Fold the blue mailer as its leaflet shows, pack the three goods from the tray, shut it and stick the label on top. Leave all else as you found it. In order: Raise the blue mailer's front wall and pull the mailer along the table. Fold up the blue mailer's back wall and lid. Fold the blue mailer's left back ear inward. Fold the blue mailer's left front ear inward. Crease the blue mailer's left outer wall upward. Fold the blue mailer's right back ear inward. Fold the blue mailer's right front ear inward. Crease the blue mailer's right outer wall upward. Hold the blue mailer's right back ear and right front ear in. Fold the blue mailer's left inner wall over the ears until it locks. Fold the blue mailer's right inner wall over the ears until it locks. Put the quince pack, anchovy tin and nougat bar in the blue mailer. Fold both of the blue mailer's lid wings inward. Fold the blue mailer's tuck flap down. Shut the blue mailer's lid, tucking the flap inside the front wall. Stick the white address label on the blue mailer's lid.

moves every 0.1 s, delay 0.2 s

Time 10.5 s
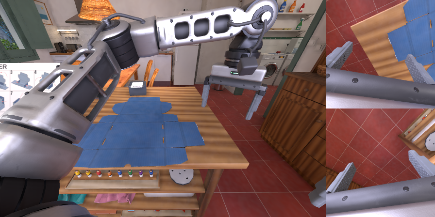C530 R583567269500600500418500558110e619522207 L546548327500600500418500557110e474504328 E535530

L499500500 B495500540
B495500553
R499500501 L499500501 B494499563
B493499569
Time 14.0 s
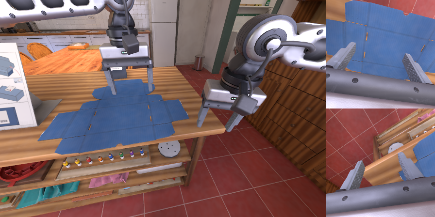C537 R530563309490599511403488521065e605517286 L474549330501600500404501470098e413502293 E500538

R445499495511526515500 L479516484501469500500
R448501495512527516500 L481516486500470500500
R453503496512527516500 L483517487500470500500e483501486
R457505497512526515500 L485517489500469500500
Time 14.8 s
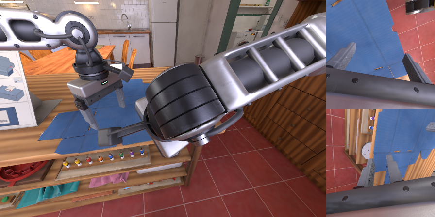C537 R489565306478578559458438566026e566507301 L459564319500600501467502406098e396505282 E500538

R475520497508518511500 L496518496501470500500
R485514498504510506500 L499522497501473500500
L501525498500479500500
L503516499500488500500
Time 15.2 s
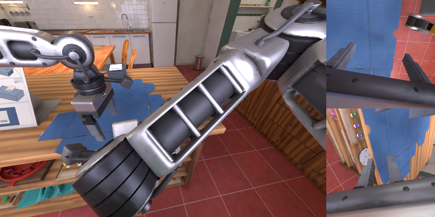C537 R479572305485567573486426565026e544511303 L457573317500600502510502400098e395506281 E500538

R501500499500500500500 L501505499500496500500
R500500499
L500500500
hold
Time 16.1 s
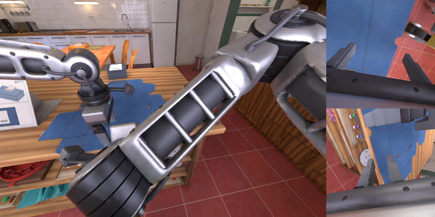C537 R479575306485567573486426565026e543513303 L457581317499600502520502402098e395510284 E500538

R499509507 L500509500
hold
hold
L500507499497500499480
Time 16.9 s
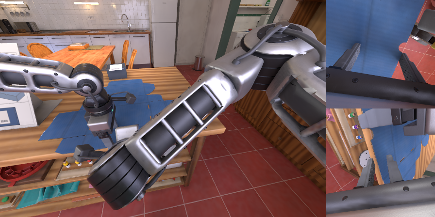C537 R478580310485567573486426565026e543516304 L457585318499600505520505402080e395511284 E500538

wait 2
L499507499495500499500
L499506499494500499500e503501503
L499506499493500499500
L499505499492500499500
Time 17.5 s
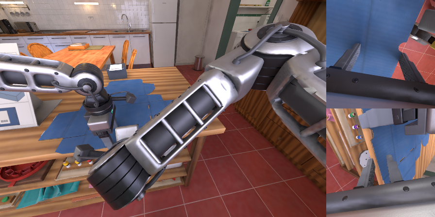C537 R478580310485567573486426565026e543516304 L457585318500600503520503402080e396510284 E500538

L499505499491500498500
L499505499491500498500
L499505499491500499500
L499505498492500499500
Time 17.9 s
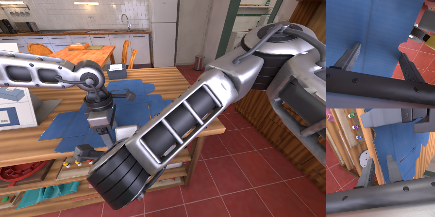C537 R478580310485567573486426565026e543516304 L457584318502600495520495402080e396511285 E500538

L499506498494500499500
L499506498495500499500
hold
hold
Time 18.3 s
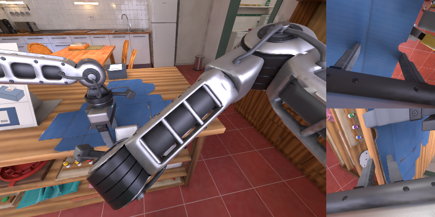C537 R478580310485567573486426565026e543516304 L457583318502600490520490403080e397511286 E500538

hold
hold
R499501501
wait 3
R499503505
R499505508
R498503512
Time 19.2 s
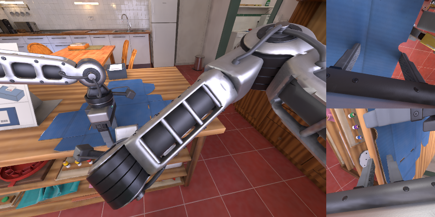C537 R477580311485567573486426565026e543516304 L457583318502599490520490403080e397511286 E500538

R497500514500499500500
R496496512499497502500
R496491509499494505500
R494486510499491509500
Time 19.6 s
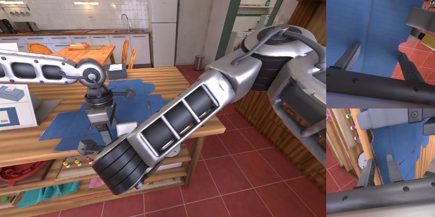C537 R476581315484567572486426565026e546516305 L457583318502599490520490403080e397511286 E500538

R492484512499489511500 L500508497
R492487513499488512500
R492492515498487513500
R492498513498486513500
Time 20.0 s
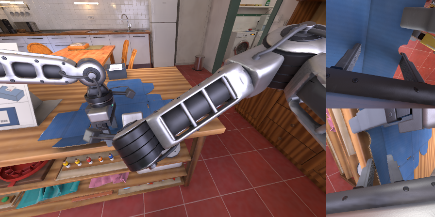C537 R474576319466566567486426566027e559517305 L457583318502599490521490403078e397511286 E500538

R494503510498486512483
R496507504499488511500e526518498
R497508500499490510500
R498506499499494506500
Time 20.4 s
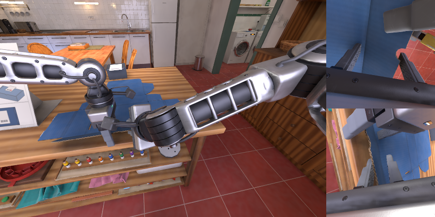C537 R472576322442560555485426566010e573524305 L457583318502600491521490403078e397511286 E500538

hold
hold
R500500501500500500490
hold
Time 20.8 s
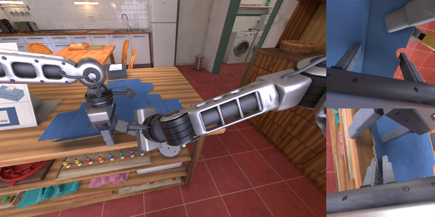C537 R471578322434556550486426566010e576527305 L457583318502600491521490403078e397511286 E500538

hold
R500501501
hold
hold
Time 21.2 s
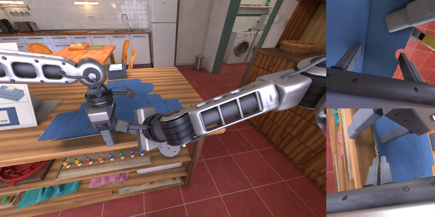C537 R471578322434556550486425565003e576527305 L457583318502600491521490403078e397511286 E500538

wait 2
L500501496496501500532
L500493496496500499500
L497476501497499496500
L497458501498498492500
L495457502498497487500e483495480
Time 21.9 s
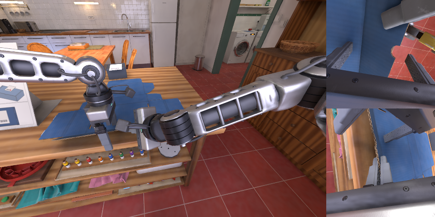C537 R471578322434556550486425565003e576527304 L457578317505599487521487403110e396510284 E500538

L493465506498496483500
L490474512498495482500
R501500499 L487480517498495482500
R511497501501499501500 L486487523498496482500
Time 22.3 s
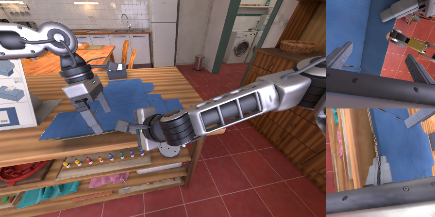C537 R471578322434556550486425565003e576527304 L454563320528595486523480405110e388511276 E500538

R523494504502499501500 L486492528498495482500
R529492506503500501500 L486497533498495482500
R529491506503501501500e530495486 L486501536499495482500
R529492505503500501500e529494484 L487505537499495482500
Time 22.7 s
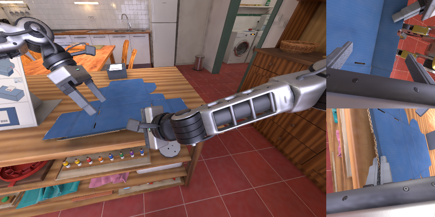C537 R479576323433553551486423562003e585526301 L447558332554583486522470407110e385518276 E500538

R529492505503500501500e530496482 L490508537498495482500
R528491505504500501500e529501481 L492512535498495482500
R528492506504500501500e530507479 L494514532499495482500
R528491505504500501500e529509477 L497516528499495482500
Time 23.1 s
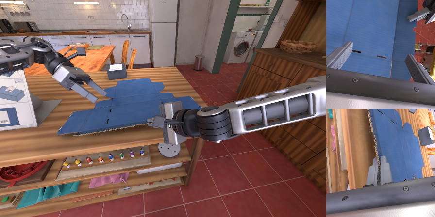C537 R492572325432549554486419557003e599525293 L443562348575565489519462410110e390526283 E500538

R529492505503500501500e530509474 L501519524499495483500
R528491505504500501500 L507526520499496487500
R528491505504500501500 L511529516499497492500
R528491505504500501500 L509520509499498496500
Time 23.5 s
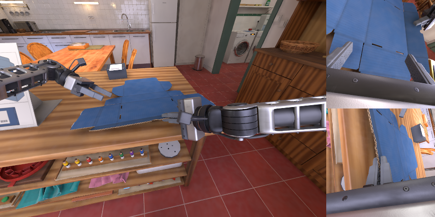C537 R504568327430545556487416552003e612528282 L443570359589544493515456411110e397537291 E500538

R529491505504500501500 L503508503500499499500
R530490505504501501500
R527491505504501501500e516501472
R516495503e508502484 L500499500
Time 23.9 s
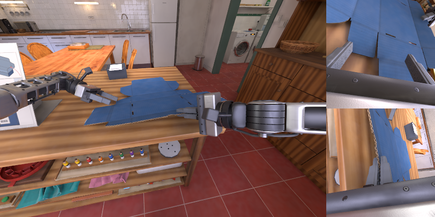C537 R517564329429541558488413547003e620527269 L445576361591541494514455412110e400541293 E500538

Re503501495
hold
hold
hold
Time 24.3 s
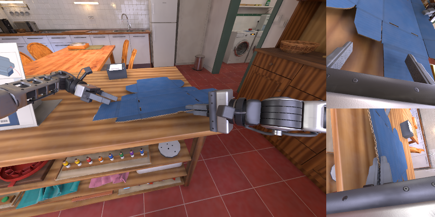C537 R521563330429539559488412545003e623528265 L445576361591541494515455412110e400541293 E500538

hold
L518500505
L536500510
L544500511
L542500511
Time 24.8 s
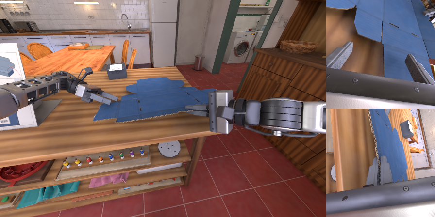C537 R521563330429539559488412545003e623528265 L451576362591541494515455412110e403541295 E500538

L543500510
R499501501500499500500 L541500509501501500500
R499508501497499499500 L525504506506504501500e518499509
R498515501494499498500 L509507501511506502500
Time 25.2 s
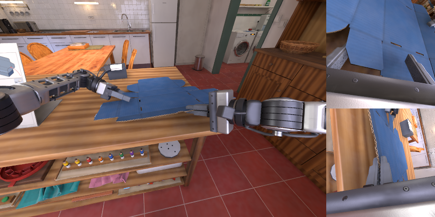C537 R521563330430539559489412545003e623528265 L468576367591542494515455412110e411542300 E500538

R497518501492498498500 L500509499513507503500
R497519501492498498500 L499510498513508504500
R497519501492498498500 L500512498514508504500
R497520502492499498500 L500513499514508504500
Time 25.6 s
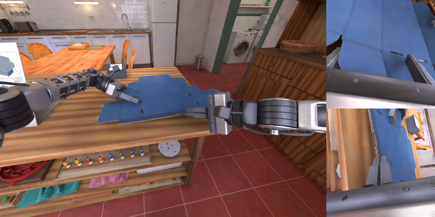C537 R521569331431546556487416553003e621526268 L472578368589546494509469405110e413541301 E500538

R497519502492498498500 L500514499513508504500
R498519501492498498500 L500514499513507505500
R497512501 L501510499514505505500
R497505500497499499500 L502506499516504504500
